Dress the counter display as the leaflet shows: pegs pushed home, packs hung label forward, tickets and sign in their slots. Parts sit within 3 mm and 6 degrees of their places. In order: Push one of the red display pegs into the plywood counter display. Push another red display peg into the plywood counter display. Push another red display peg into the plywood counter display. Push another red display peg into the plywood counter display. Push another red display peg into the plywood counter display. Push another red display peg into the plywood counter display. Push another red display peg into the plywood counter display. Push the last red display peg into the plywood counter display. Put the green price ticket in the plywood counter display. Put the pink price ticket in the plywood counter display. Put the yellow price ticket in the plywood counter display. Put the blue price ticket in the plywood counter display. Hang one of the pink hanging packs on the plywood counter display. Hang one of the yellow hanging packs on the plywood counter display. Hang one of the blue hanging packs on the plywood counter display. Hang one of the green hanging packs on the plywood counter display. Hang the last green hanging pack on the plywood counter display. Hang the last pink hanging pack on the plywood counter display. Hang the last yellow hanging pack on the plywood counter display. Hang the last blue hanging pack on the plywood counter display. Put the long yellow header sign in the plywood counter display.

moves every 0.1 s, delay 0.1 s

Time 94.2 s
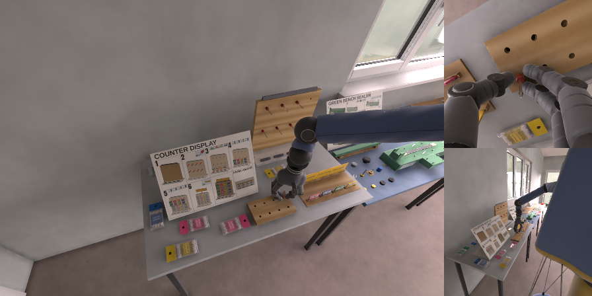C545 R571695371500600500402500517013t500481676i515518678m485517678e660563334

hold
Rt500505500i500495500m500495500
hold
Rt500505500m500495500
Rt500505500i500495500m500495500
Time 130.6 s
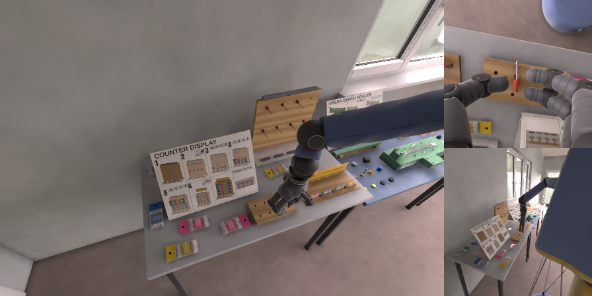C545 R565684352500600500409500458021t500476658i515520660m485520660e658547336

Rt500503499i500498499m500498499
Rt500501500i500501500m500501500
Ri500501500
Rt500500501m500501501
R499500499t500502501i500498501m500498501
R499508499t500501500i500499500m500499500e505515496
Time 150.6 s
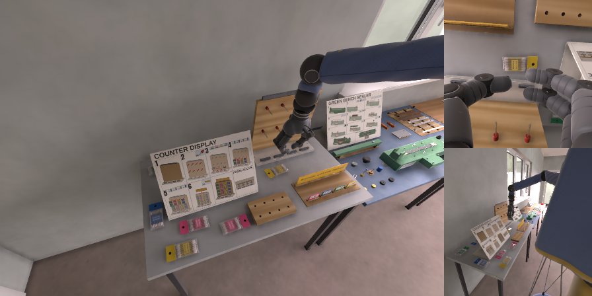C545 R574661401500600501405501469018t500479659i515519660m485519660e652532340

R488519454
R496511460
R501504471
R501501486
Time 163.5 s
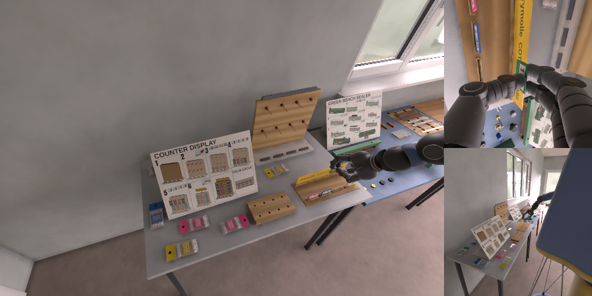C545 R627674395484585550474447581000t500500671i515520681m485520680e694558271

R443502529500500498500
R440507523499500498500
R439509521499500498500e472498567
R439510520499500497500
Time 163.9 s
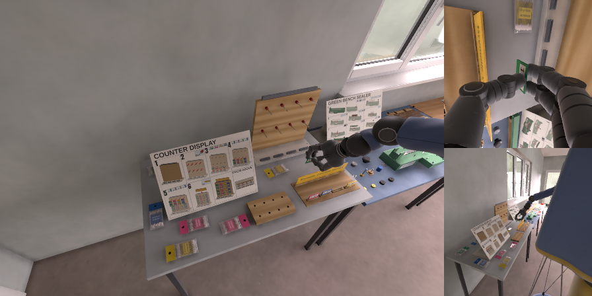C545 R602676407486586549473449582000t500500671i515520681m485520680e684556299

R439510521499500497500
R440511522499499496500e457503565
R444510523498500495500e453502564
R452508521498500496500e457503553
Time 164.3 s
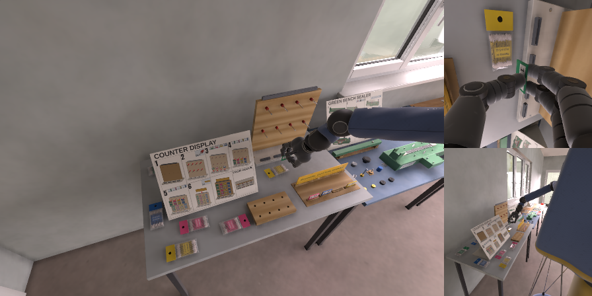C545 R577682417491588547470452583000t500500671i515520681m485520680e666557328

R463507517499500496500e462502541
R475507513499500496500
R482506509499500497500
R490508504
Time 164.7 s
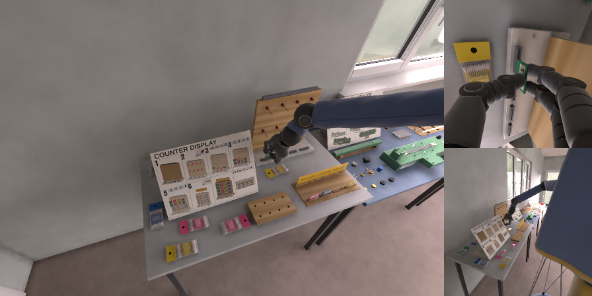C545 R563686424496589545468456584000t500500671i515520681m485520680e652558342

R496504501
R500501499500500500500
hold
hold
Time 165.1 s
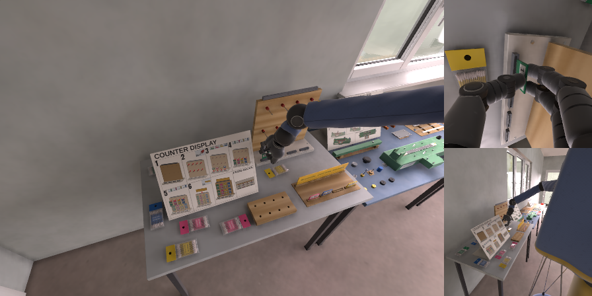C545 R561688425496590544467457584000t500500671i515520681m485520680e651559343

hold
R499500500498499501500
R499501501497499501500
R500503500
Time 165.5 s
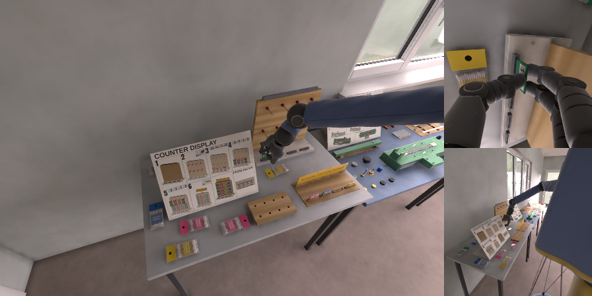C545 R561688426495591542467459585000t500500671i515520681m485520680e651559343

R498504499
R497502498
R495500498500500501500
R497499498499500504500
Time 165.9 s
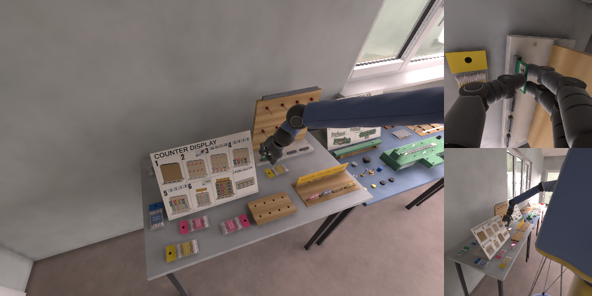C545 R560690425495591542467459585000t500500671i515520681m485520680e650560344

R500500499498500506500
R502500500497500507500e512503490
R502501500498500508500
R501502500499500505500
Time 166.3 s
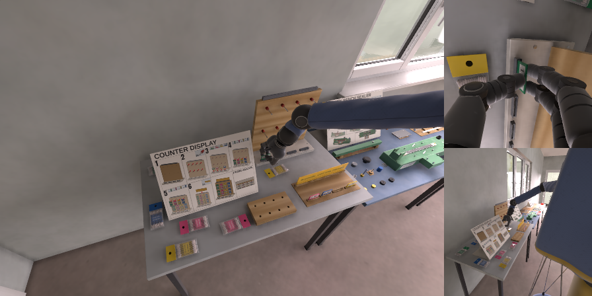C545 R561691426485591539472459587000t500500671i515520681m485520680e655562340

R501504499
R499503499
hold
hold
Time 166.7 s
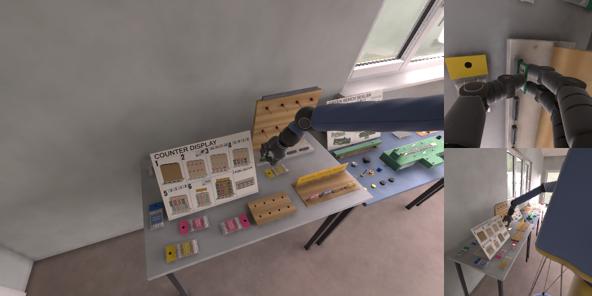C545 R561693426484591538472459587000t500500671i515520681m485520680e655563339

hold
R500499499t500496502i500503499m500503499
Rt500495503
Rt500493503i500503499m500503499
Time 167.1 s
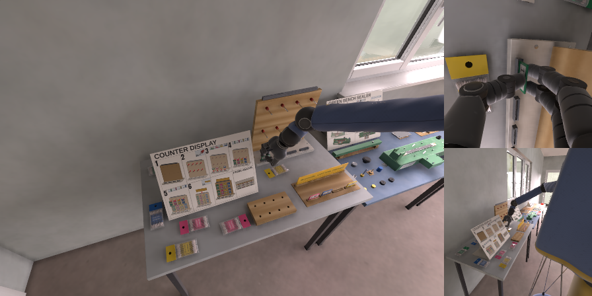C545 R561693426484591538472459587001t500498673i515522680m485522679e655563339

Rt500496502i500505500m500505500
Rt500499500
Ri500503499m500504499
Ri500503499m500503499
